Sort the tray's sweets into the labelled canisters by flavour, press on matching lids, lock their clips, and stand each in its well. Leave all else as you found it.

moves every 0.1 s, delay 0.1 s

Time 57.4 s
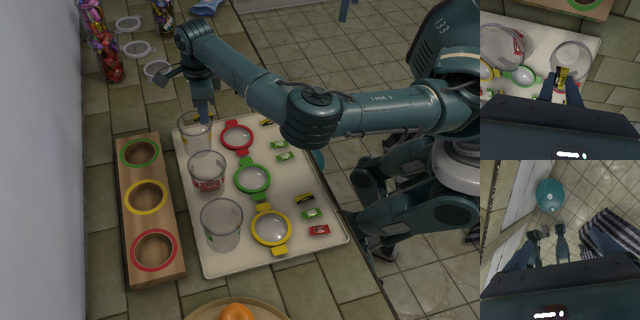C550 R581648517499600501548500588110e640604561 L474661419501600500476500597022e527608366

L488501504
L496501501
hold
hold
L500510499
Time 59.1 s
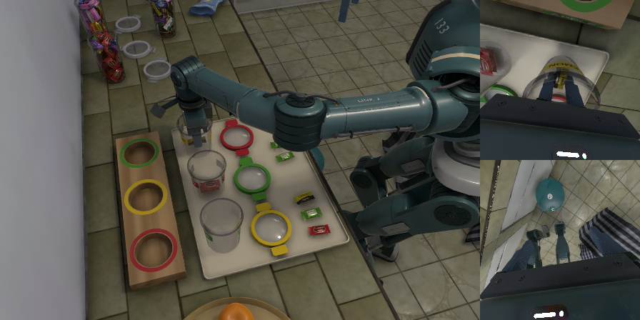C550 R581648517499600501548500588110e640604561 L471685420500600500475500597024e525618369

hold
hold
L500498500
L500486500
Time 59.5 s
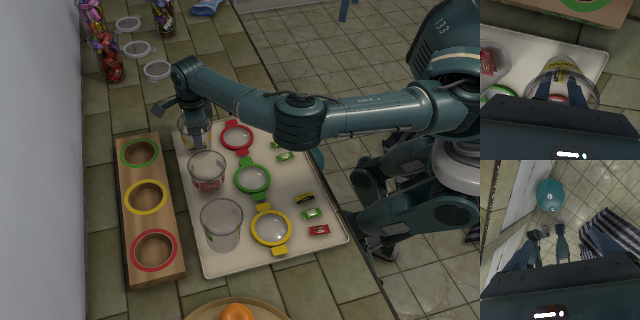C550 R581648517499600501548500588110e640604561 L471684420500600500475500597031e525618369

L500471500
L501457500
L505451503
L519460510500499500500
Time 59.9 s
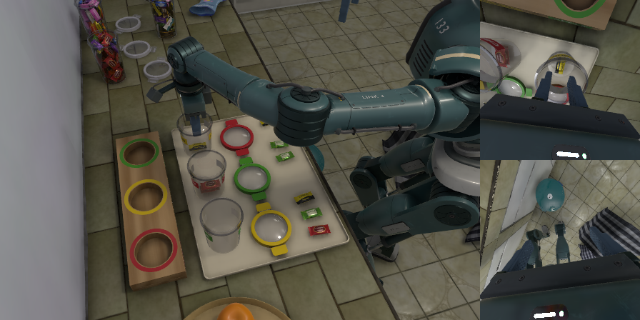C550 R581648517499600501548500588110e640604561 L472668420500600500475500597031e526611368

L534475517500497500500
L543491521500496500500
L547504523500496499500e502495495
L547517524500497499500
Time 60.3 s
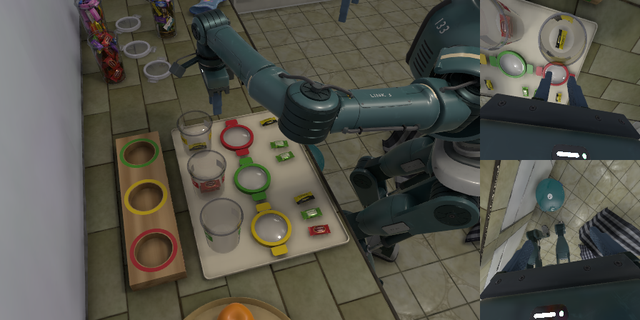C550 R581648517499600501548500588110e640604561 L490662429500600500471500596031e528607364

L544525523500496500500
L541532520500496499500
L539535518500497499500
L536535518500497500500
